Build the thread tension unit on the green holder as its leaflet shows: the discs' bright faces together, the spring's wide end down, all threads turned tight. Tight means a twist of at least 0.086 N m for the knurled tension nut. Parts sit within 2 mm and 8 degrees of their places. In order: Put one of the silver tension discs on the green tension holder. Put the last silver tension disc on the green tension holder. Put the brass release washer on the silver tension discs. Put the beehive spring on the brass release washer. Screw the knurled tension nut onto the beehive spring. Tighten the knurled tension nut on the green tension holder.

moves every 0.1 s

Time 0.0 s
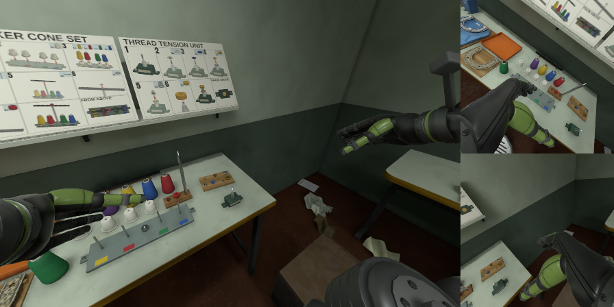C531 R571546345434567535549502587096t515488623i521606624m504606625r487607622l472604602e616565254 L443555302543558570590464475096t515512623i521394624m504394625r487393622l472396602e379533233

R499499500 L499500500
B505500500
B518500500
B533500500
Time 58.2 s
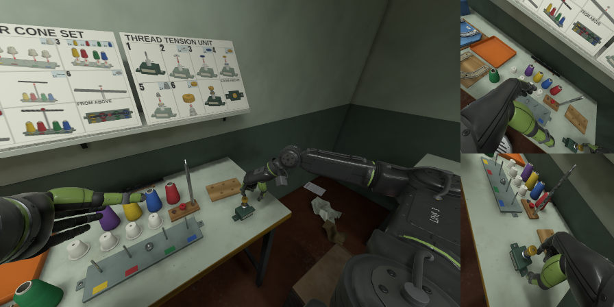C531 R517614360500600500405500532026t515520624i514577625m506543574r490540566l478539560e602561310 L443555302542558569590464475096t515512623i521394624m504394625r487393622l472396602e379532232

R505499489i501495500
R502499485
R497499482i502495500
R491499480
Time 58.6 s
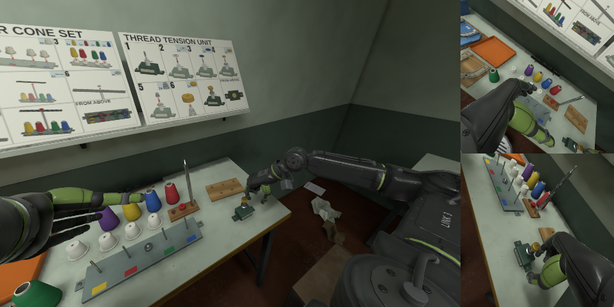C531 R519614356500600500406500533021t515520624i515568625m506543574r490540566l478539560e604560306 L443555302542558569590464475096t515512623i521394624m504394625r487393622l472396602e379532231

R487499485i501504501
R486500493i500506501
R488500500i500507500
R491500505i499504500
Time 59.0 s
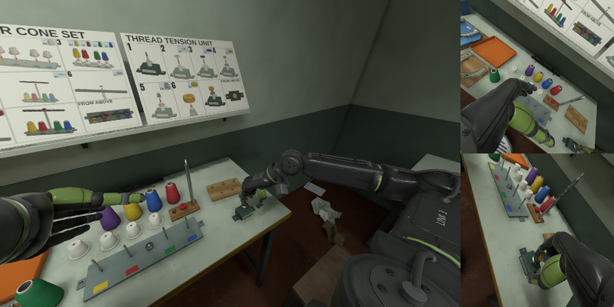C531 R514614353500600500405500532023t515520625i516572626m506543574r490540566l478539560e603560309 L443555302543558570590464475096t515512623i521394624m504394625r487393622l472396602e379532232

R494499509i499503500
R498499512
R502499514
R506499514
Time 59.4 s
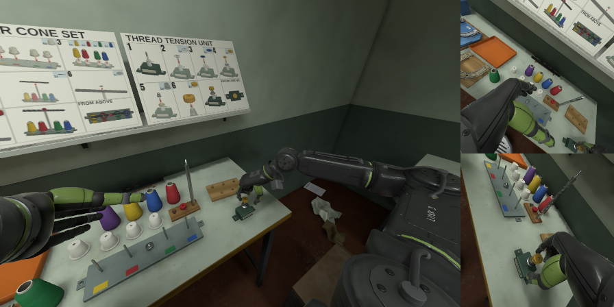C531 R513614357500600500405500532026t515520624i515578626m506543574r490540566l478539560e601561312 L443555302543558570590464475096t515512623i521394624m504394625r487393622l472396602e380532232

R510499510i499496499
R512499505i500495499
R511498499i500495499
R508498493i501495500
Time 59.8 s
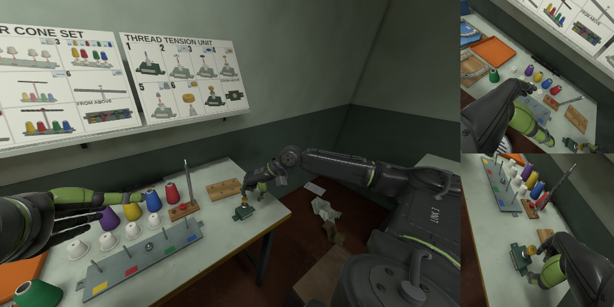C531 R517614360500600500405500532025t515520624i514576625m506543574r490540566l478539560e602561310 L443555302542558569590464475096t515512623i521394624m504394625r487393622l472396602e379532232

R505499488
R502499485i501496500
R497500482i502496500
R491500480
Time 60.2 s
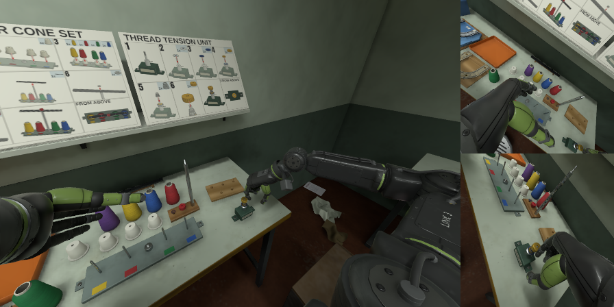C531 R518614356500600500406500533021t515520624i515568624m506543574r490540566l478539560e604560306 L443555302542558569590464475096t515512623i521394624m504394625r487393622l472396602e379532232

R488500486
R487500493i500506501
R488500500i500507501
R491500505i499505501
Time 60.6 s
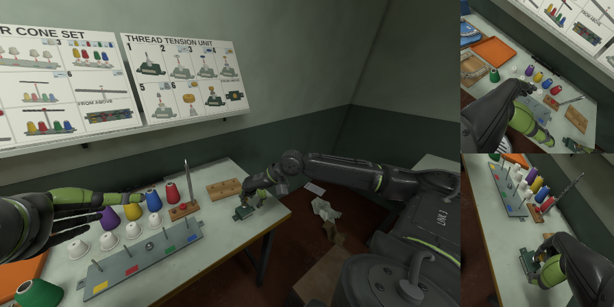C531 R514614353500600500405500532023t515520625i516572625m506543574r490540566l478539560e603560309 L443555302543558570590464475096t515512623i521394624m504394625r487393622l472396602e379532232

R494499509i499503500
R497498512
R500499512
Ri499498500
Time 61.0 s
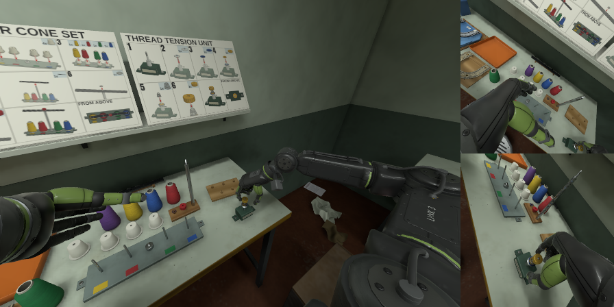C531 R512614357500600499405500532026t515520624i515578626m506543574r490540566l478539560e601561313 L443555302542558570590464475096t515512623i521394624m504394625r487393622l472396602e380532232

Ri499497500
Ri499496500
Ri500495499
Ri500494499
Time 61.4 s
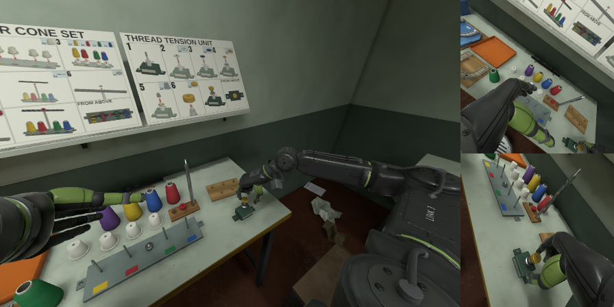C531 R512615358500600500405500532026t515520624i514578626m506543574r490540566l478539560e601561312 L443555302543558569590464475096t515512623i521394624m504394625r487393622l472396602e379532232

Ri500493499
R504498503
R508498508i501492500
R510499507i501491499
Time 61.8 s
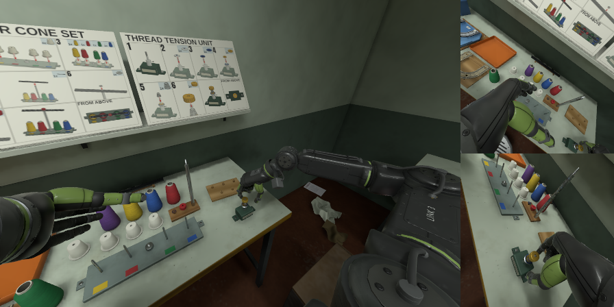C531 R514614359500600500405500532026t515520624i514577625m506543574r490540566l478539560e601561312 L443555302543558569590464475096t515512623i521394624m504394625r487393622l472396602e380532232

R511499503
R508499499i501493499
hold
Ri501497500
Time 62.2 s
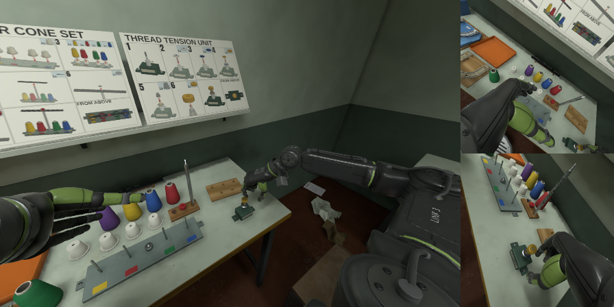C531 R517615361500600500405500532022t515520624i515571625m506543574r490540566l478539560e602561311 L443555302542558570590464475096t515512623i521394624m504394625r487393622l472396602e379532232

Ri501499500
hold
R501498497i501500500
R503498495i501501501
R503499494i501501501
